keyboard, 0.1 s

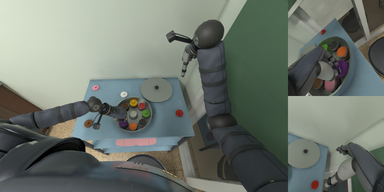R 194 347 417, 0 100 0, 27 0 96, 96, tips 15 -12 123, 21 106 124, 4 106 125, -13 107 122, -28 104 102. L -136 656 263, 3 100 1, -100 3 -8, 0, tips 16 -37 124, 17 -59 125, 6 -45 63, -10 -43 56, -22 -42 51. Base. Camera 719, 0 82 57, 100 0 0

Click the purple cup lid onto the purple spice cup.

L> f5 thumb -1 6 3 index -1 -6 4
